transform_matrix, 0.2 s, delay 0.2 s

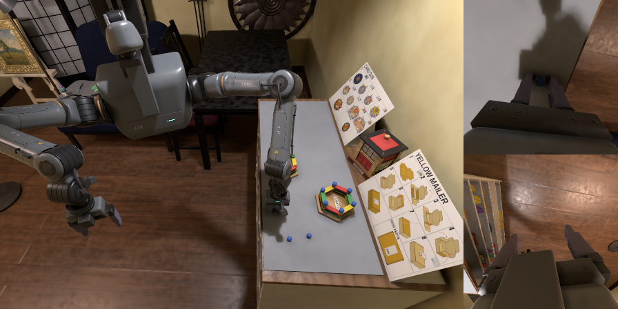R 463 -223 278, 0 0 -100, 0 -100 0, 94. L 457 406 24, 0 1 -100, -34 -94 -1, 34. Base. Camera 937 105 1011, -65 16 -75, 29 96 -4
right matrix: 1.000 -0.001 0.000 0.463 -0.001 -1.000 -0.001 -0.223 0.000 0.001 -1.000 0.278; gripper: 0.094
left matrix: 0.940 -0.340 0.005 0.457 -0.340 -0.940 0.006 0.406 0.003 -0.007 -1.000 0.024; gripper: 0.034
base: 0.000 0.000 0.000

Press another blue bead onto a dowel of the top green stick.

left matrix: 0.940 -0.340 0.005 0.456 -0.340 -0.940 0.006 0.406 0.003 -0.008 -1.000 0.023; gripper: 0.000
